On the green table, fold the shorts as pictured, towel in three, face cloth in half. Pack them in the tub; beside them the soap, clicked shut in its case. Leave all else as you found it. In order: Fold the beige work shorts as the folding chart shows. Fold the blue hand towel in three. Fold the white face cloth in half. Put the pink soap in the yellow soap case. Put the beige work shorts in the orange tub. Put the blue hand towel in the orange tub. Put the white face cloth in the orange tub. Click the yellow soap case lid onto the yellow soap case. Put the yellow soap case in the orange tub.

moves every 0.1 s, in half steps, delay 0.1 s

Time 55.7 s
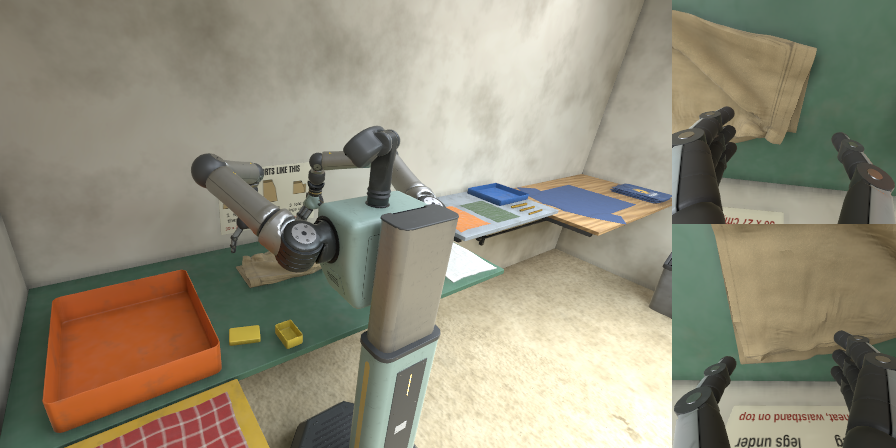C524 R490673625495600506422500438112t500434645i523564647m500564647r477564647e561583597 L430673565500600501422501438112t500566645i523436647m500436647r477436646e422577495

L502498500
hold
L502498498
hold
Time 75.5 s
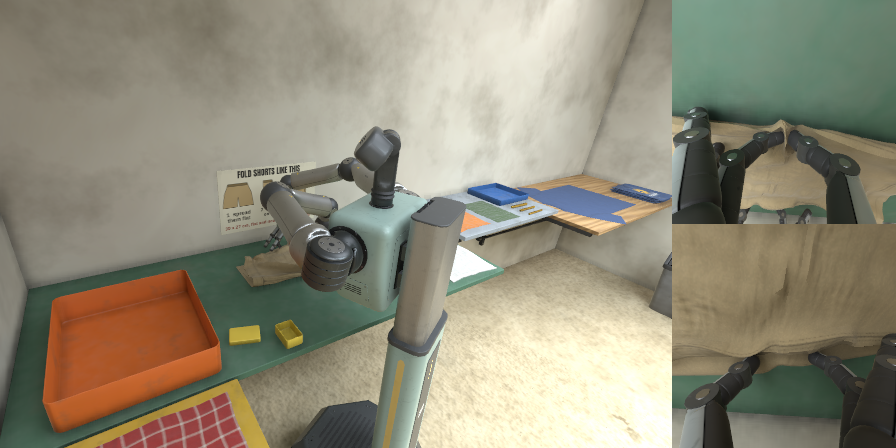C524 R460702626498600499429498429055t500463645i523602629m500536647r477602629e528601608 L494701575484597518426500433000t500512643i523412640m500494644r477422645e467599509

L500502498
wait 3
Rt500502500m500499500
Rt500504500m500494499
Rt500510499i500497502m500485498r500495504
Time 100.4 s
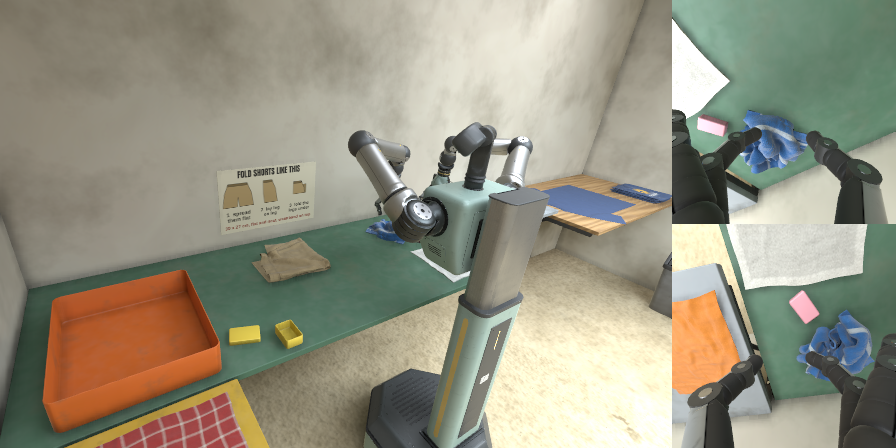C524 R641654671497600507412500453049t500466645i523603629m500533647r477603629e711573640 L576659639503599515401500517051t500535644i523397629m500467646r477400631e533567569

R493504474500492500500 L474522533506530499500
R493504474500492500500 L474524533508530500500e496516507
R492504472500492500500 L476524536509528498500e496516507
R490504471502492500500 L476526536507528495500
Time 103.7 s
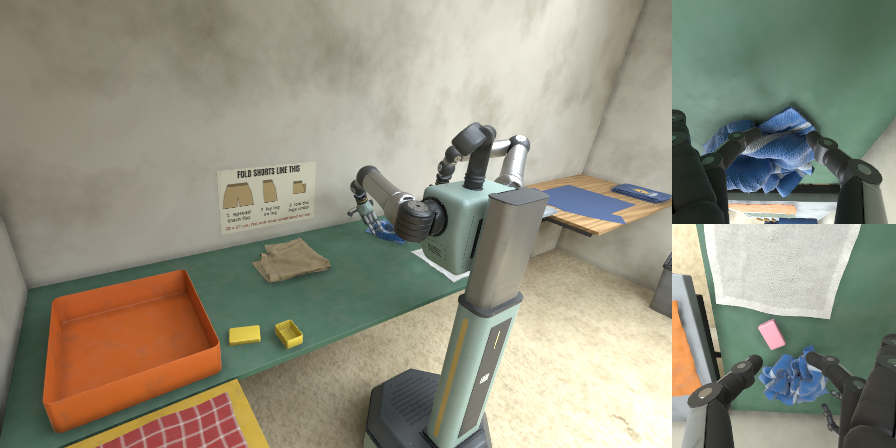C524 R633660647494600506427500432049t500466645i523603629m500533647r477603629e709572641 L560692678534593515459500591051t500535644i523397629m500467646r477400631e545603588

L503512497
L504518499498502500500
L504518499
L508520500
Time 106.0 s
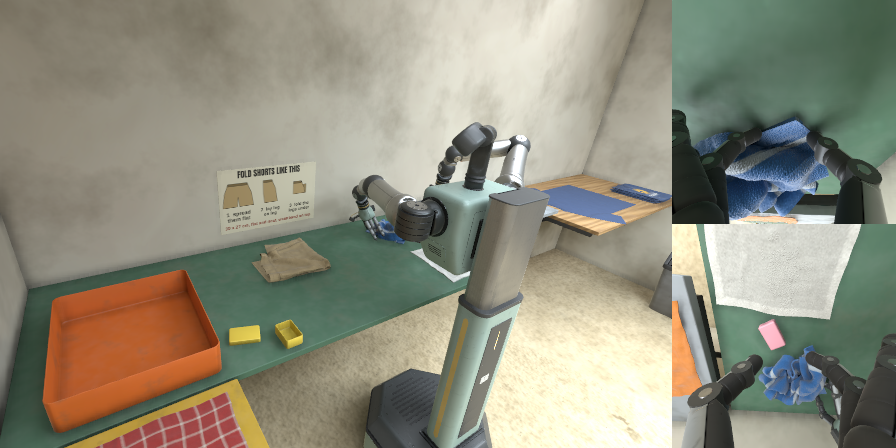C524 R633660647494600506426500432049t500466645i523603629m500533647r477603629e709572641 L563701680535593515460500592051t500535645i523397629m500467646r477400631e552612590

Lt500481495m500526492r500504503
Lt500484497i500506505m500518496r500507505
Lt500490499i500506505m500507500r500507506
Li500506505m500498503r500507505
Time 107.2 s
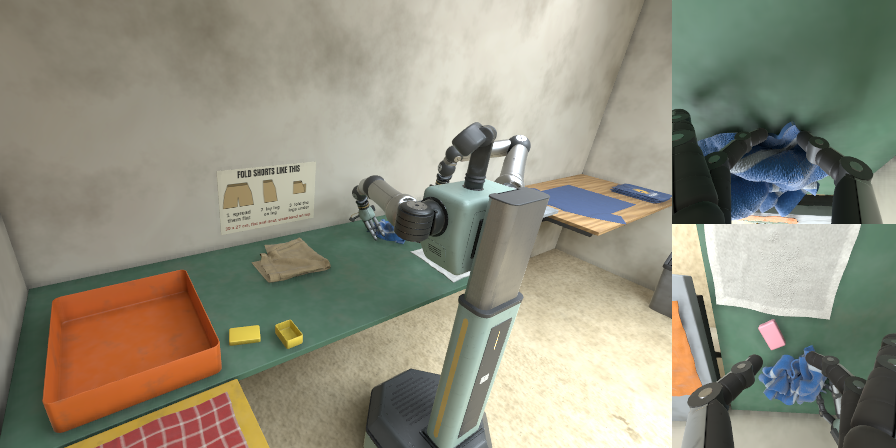C524 R633660647494600507427500432049t500466645i523603629m500533647r477603629e709572641 L564701680535593514460501592034t500525644i523399631m500473646r477400631e552613590

Lt500512502i500499499m500497500
Lt500505501m500499500
Lt500498500m500506499r500501500
Lt500492499i500503503m500514497r500503503
Lt500486497i500506505m500523493r500506505
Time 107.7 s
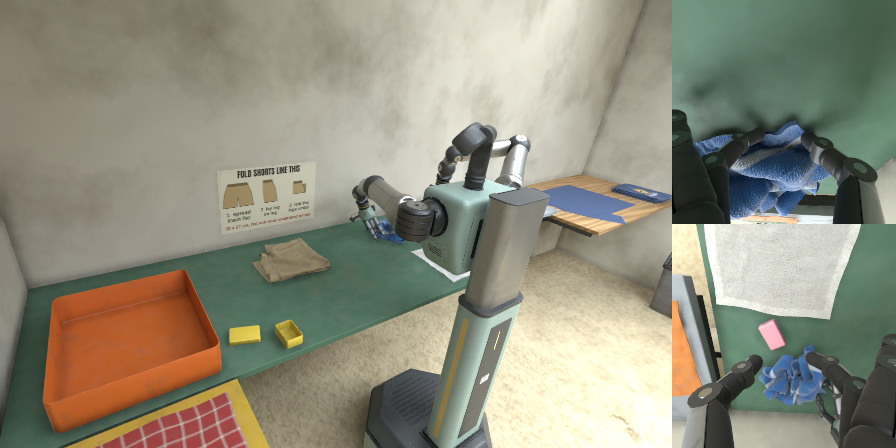C524 R633660647494600507427500432049t500466645i523603629m500533647r477603629e709572641 L564701680535593514460501592040t500528644i523398629m500471646r477398629e552613590

Lt500485496i500506505m500521493r500506505
Lt500489498i500506505m500511497r500507506
Lt500495500i500506505m500501501r500506505
Lt500499502i500506504m500496504r500502502
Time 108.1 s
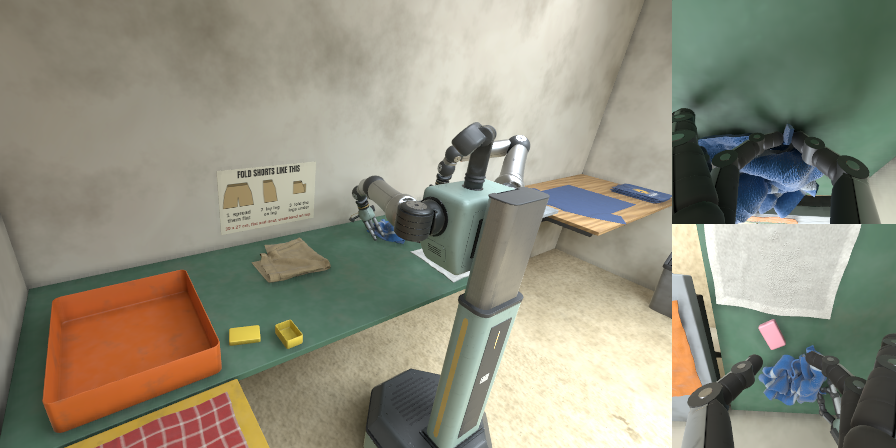C524 R633660647494600506427500432049t500466645i523603629m500533647r477603629e709572641 L563701680535593514460501592006t500516641i523403634m500493640r477406637e552613590

Lt500503502i500501500m500493503r500499499
Lt500507503i500495495m500489504r500495496
Lt500509503i500490492m500488503r500488490
Lt500510503i500491493
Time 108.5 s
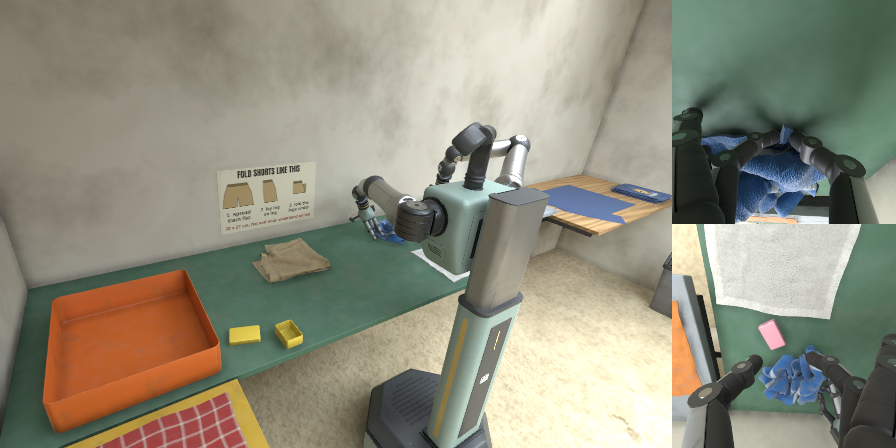C524 R633660647494600507427500432049t500466645i523603629m500533647r477603629e709572641 L563701680535593514460501592011t500516642i523407637m500486644r477409639e552613590

Lt500511503
Lt500512503i500497498m500496501r500496496
Lt500512503m500497501r500497497
Lt500506503m500500501r500498498
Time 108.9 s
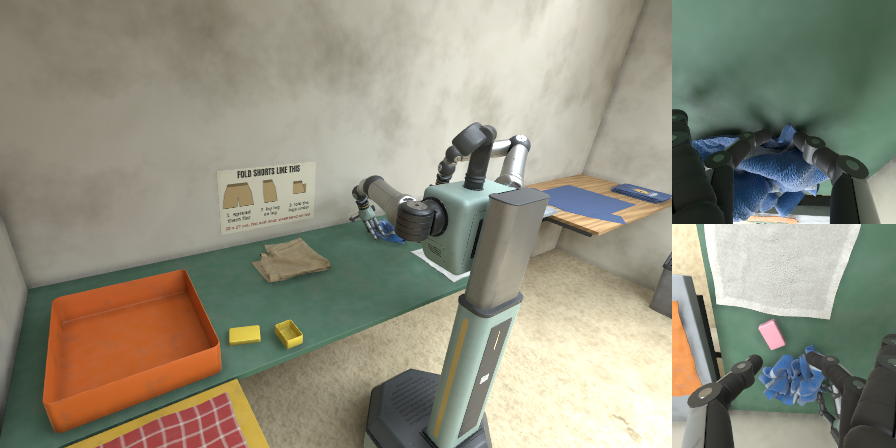C524 R633660647494600507427500432049t500466645i523603629m500533647r477603629e709572641 L564701680535593514460502592024t500520643i523398630m500478646r477400631e552613590

Lt500499501m500505499
Lt500492498i500503503m500515495r500500499
Lt500486495i500506505m500523490r500503503
Lt500488497i500507506m500516494r500506505
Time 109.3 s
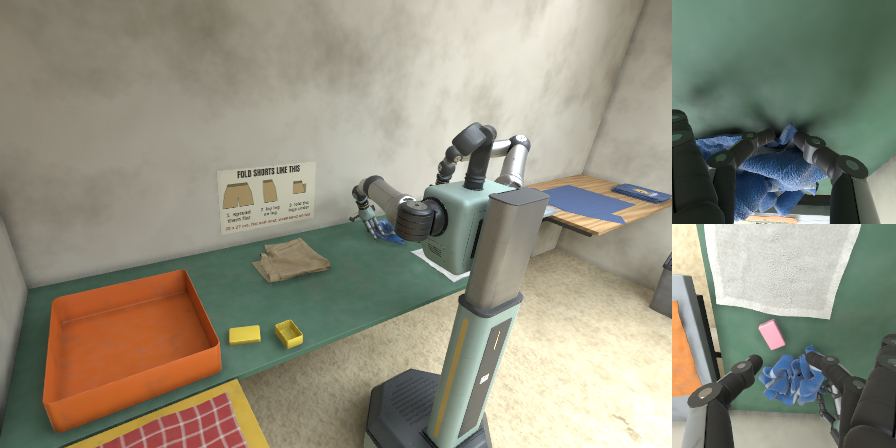C524 R633660647494600506427500432049t500466645i523603629m500533647r477603629e709572641 L563701680535593514460501592016t500519643i523398630m500485644r477402633e552613590

Lt500494499i500507505m500505499r500506504
Lt500499501i500506505m500498503r500506504
Lt500500501i500507505m500497503
Lt500497500i500507504m500501501r500506504
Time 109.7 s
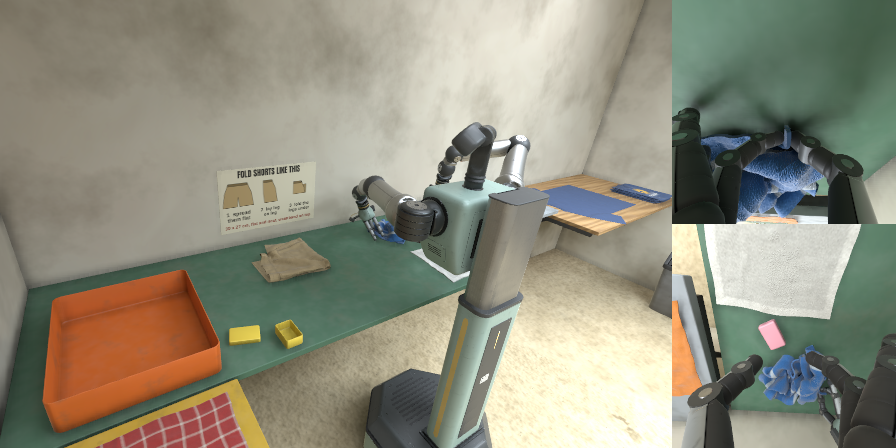C524 R633660647494600506427500432049t500466645i523603629m500533647r477603629e709572641 L563701680535593514460501592004t500514642i523406637m500492643r477409639e552613590

Lt500498500i500505503m500501500r500506504
Lt500493498i500503502m500509497r500504502
Lt500490497i500505503m500512495
Lt500483493m500522488
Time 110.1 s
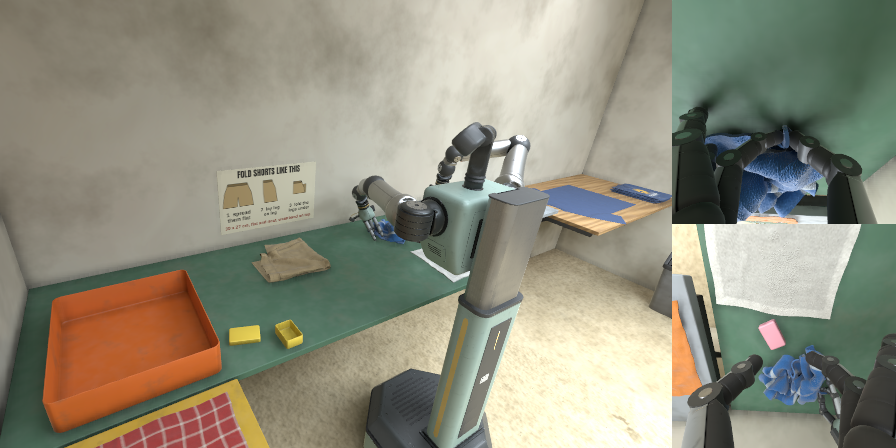C524 R633660647494600506427500432049t500466645i523603629m500533647r477603629e709572641 L563701680535593514460501592002t500513642i523412640m500493643r477415642e552613590

Lt500481491i500503502m500525485r500503502
Lt500481491i500504502m500526485r500505503
Lm500526484
Lt500481491i500503502m500527484r500502501
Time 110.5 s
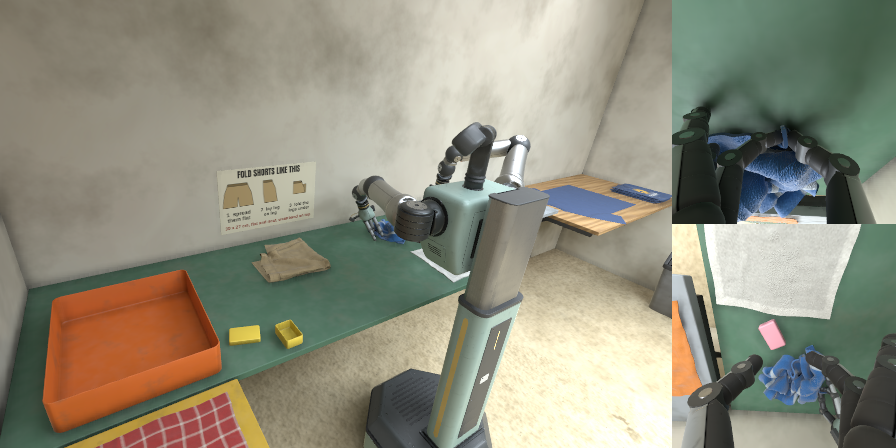C524 R633660647494600506427500432049t500466645i523603629m500533647r477603629e709572641 L563701680535593514460502592001t500511643i523414642m500492644r477418644e553613590

Li500504502r500501500
hold
Li500503501r500501500
Li500504502r500502501
Li500505502r500503501
Li500506503
L498500491
L496496491500498502500i500506503
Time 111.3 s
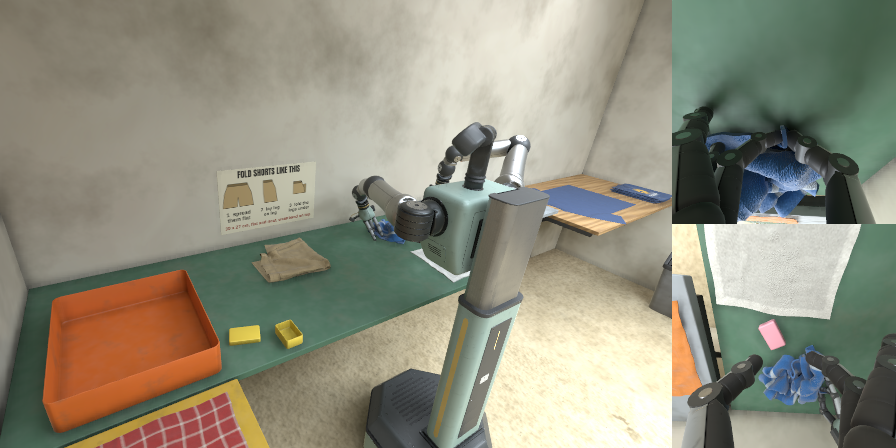C524 R633660647494600506427500432049t500466645i523603629m500533647r477603629e709572641 L563701680535593513460502592001t500511643i523416642m500492644r477423645e553613590

L490490490502496502500t500481490
L486484487502496502500
L485480483500494502500m500528483
L484478480499492504500t500486494i500502501m500520490
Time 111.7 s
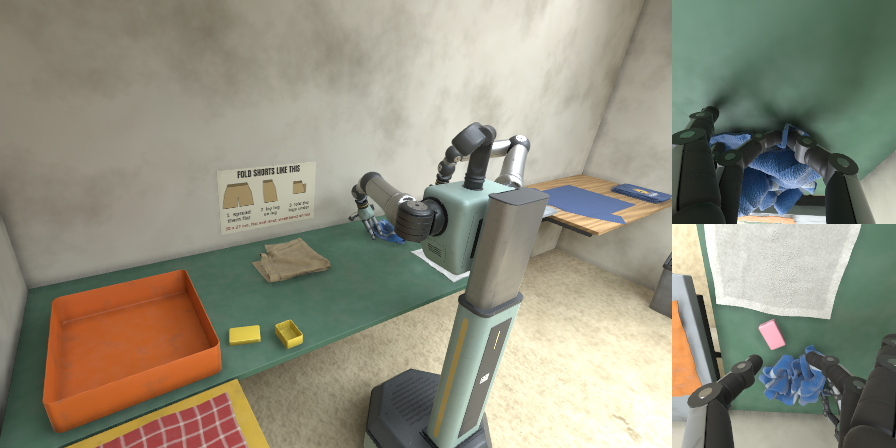C524 R633660647494600506427500432049t500466645i523603629m500533647r477603629e709572641 L561699678534593514458502591001t500510643i523421645m500492644r477423645e549609589

L480478479499492504500t500492497i500503501m500512495r500502501
L474478476499490504500t500493498i500502501m500511496r500501500
L471480473499488504500i500501500
L468480469499486506500t500492497m500512495r500499500
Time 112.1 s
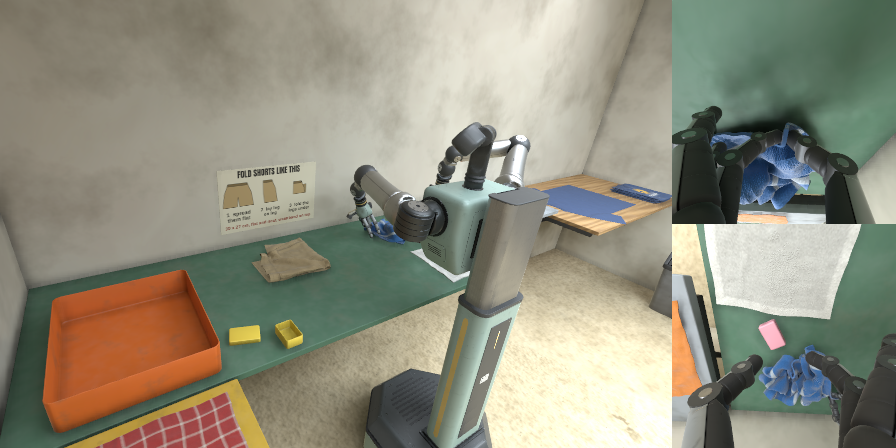C524 R633660647494600506427500432049t500466645i523603629m500533647r477603629e709572641 L557695674530594516451501587002t500511644i523424646m500492645r477424646e543602587

L464480466496484507500i500499500
L461482463494482507500t500491496r500499500e467484481
L459484463495480505500i500499500e466486478
L457486462495480505500
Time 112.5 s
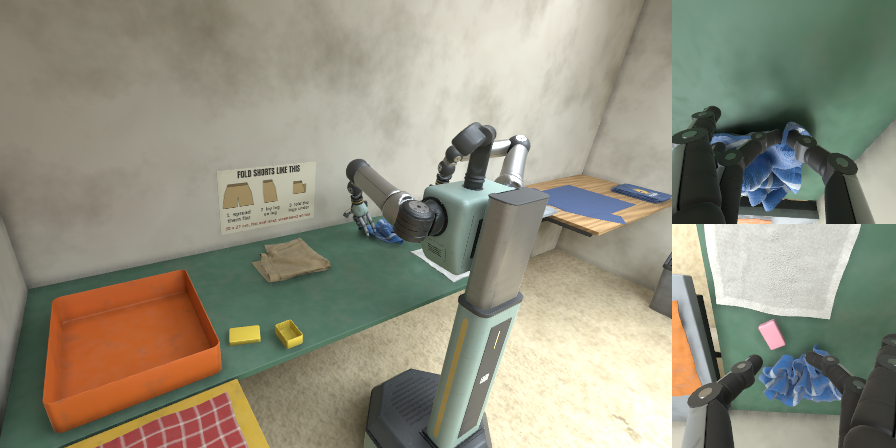C524 R633660647494600506427500432049t500466645i523603629m500533647r477603629e709572641 L549691667523596517440500580001t500511644i523422645m500492645r477423645e534595582

L455486462494480507500
L457488460494480507500
L459490461494482507500
L461492463495482505500m500512495
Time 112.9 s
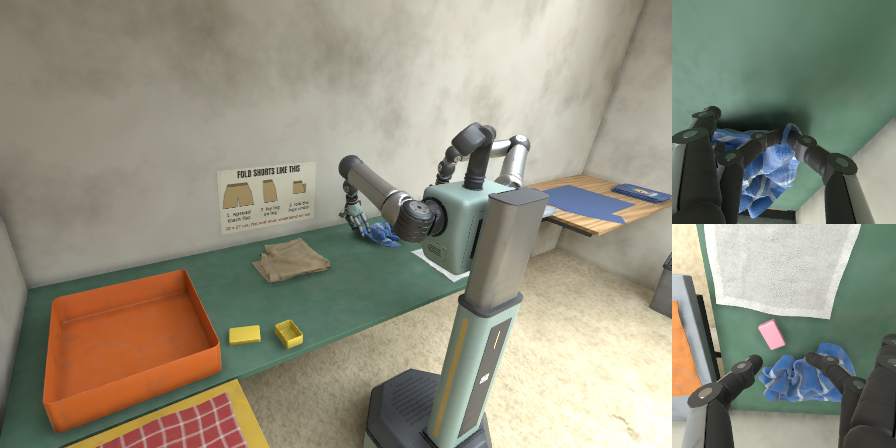C524 R633660647494600506427500432049t500466645i523603629m500533647r477603629e709572641 L539689659516597516429500570001t500511644i523423646m500492645r477423645e527591576

L464494468495484505500
L467494471495486505500
L476496477495488503500
L490498488
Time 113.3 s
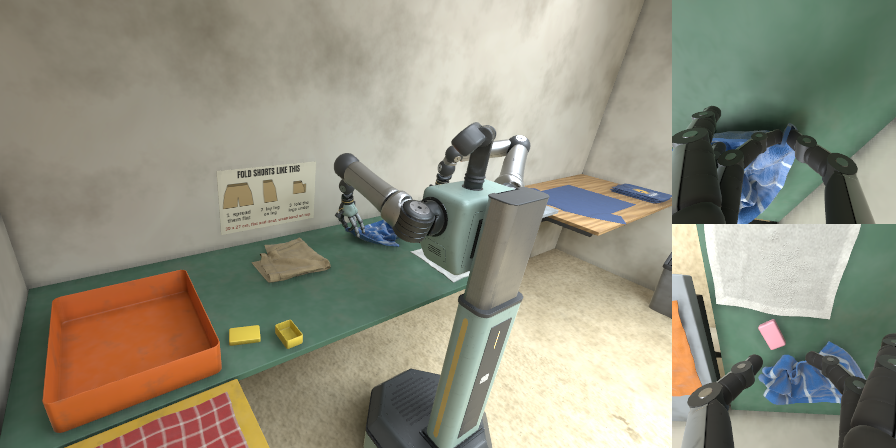C524 R633660647494600506427500432049t500466645i523603629m500533647r477603629e709572641 L532688653511598514421500561001t500511644i523423646m500492645r477423645e522588572

hold
hold
hold
hold
R482506490502498500500t500498500m500501500 L500498498502500500500
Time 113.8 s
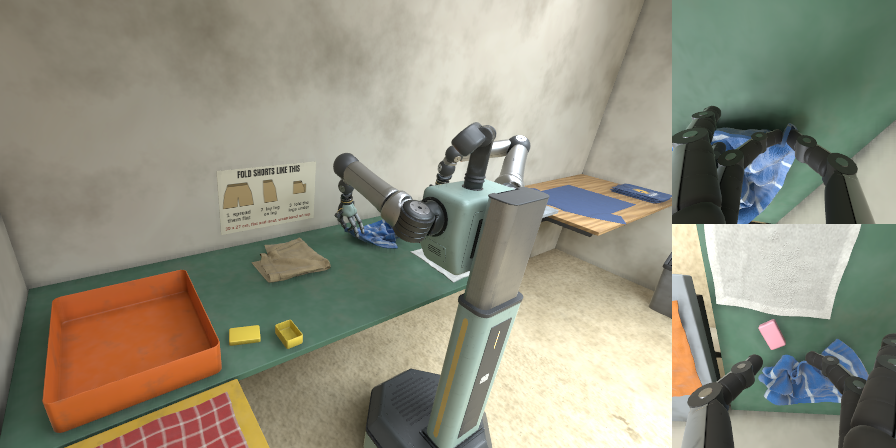C524 R633660647494600506427500432049t500466645i523603629m500533647r477603629e709572641 L531688653511599513420501560001t500511644i523423646m500492645r477423645e522588571

R465512484502498502500
R453518482503498503500
R449522481503498503500e443488516
R445526478503498505500e437490515
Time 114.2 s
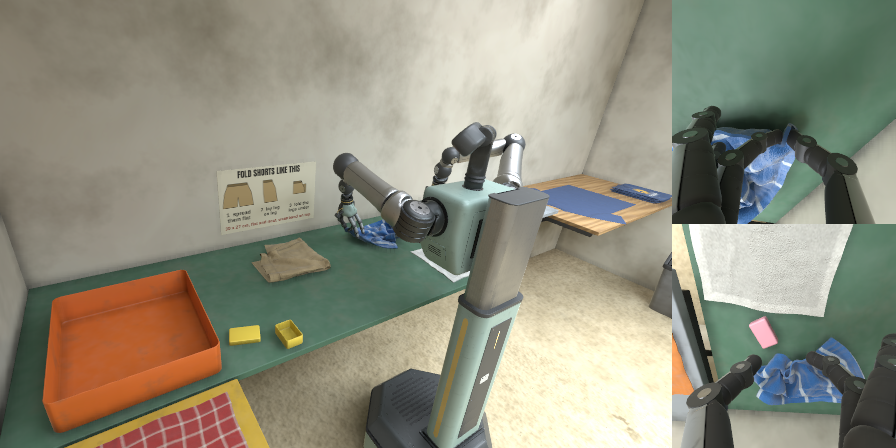C524 R627663645493599508427501431051t500465645i523603629m500533647r477603629e702571643 L531688653510598514420500560001t500511644i523423646m500492645r477423645e521588571

R443528480503498505500
R441532479505496505500
R441536481505496505500
R442538484503496505500
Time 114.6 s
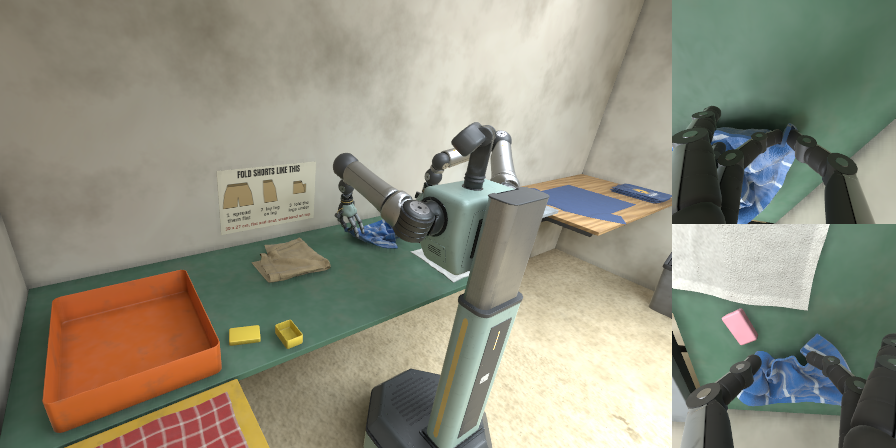C524 R615670641491599511429501430051t500464645i523603629m500533647r477603629e688570646 L531688653510598514420500560001t500511644i523423646m500492645r477423645e521588571

R446540484503496505500
R452542488505498505500
R455542490505498505500e441516508
R460540494505496505500
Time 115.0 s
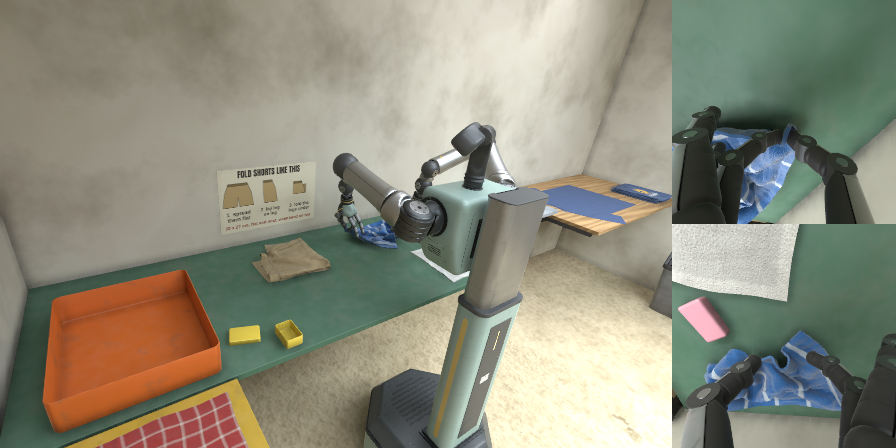C524 R603679639487598513430501428051t500464645i523603629m500533647r477603629e674573650 L531688653511598514420500560001t500511644i523423646m500492645r477423645e521588571

R466538497
R472536498503498505500
R477532501
R484528501503498503500
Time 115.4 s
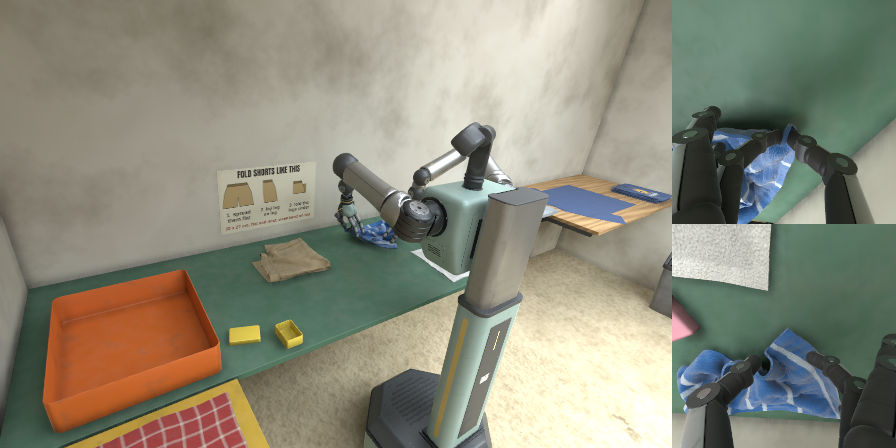C524 R595688638484598515432501427051t500464645i523603629m500533647r477603629e664578651 L531688653511598514420500560001t500511644i523423646m500492645r477423645e521588571

R488522499
R492512498502500502500
hold
L501498496
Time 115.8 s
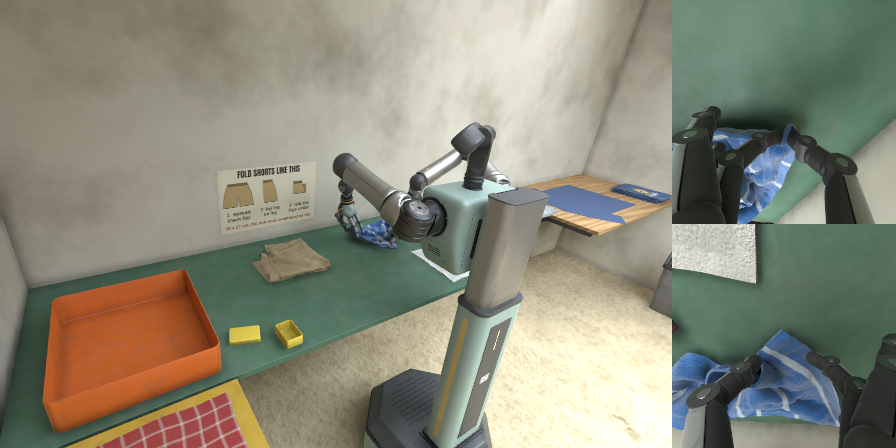C524 R592693638483597517432501427051t500464645i523603629m500533647r477603629e660581652 L531688653511598514420500560001t500511644i523423646m500492645r477423645e521588571

hold
hold
R500500498
R500502500
